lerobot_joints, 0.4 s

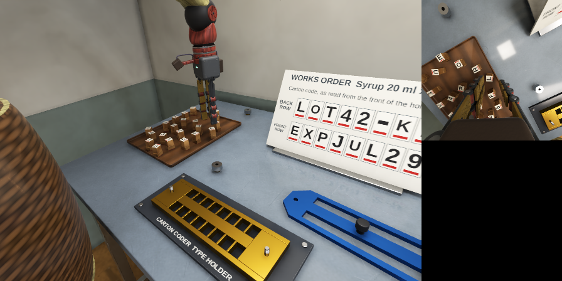R joints 20 36 32 81 -1 31 30, 599 -209 88, -1 0 -100, -76 -64 1, 38. Torso joints 410. Base. Camera -24 -451 370, 81 33 -49, 32 -94 -9
{"j1.pos": 20.1, "j2.pos": 36.3, "j3.pos": 32.2, "j4.pos": 81.0, "j5.pos": -0.7, "j6.pos": 30.7, "j7.pos": 30.3, "grip.pos": 29, "t1.pos": 410.1, "forward.pos": 0.0, "left.pos": 0.0, "turn_left.pos": 0.0}

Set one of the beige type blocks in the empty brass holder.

{"j1.pos": 20.2, "j2.pos": 37.0, "j3.pos": 32.3, "j4.pos": 80.5, "j5.pos": -0.2, "j6.pos": 30.1, "j7.pos": 29.7, "grip.pos": 29, "t1.pos": 410.1, "forward.pos": 0.1, "left.pos": 0.0, "turn_left.pos": 0.0}
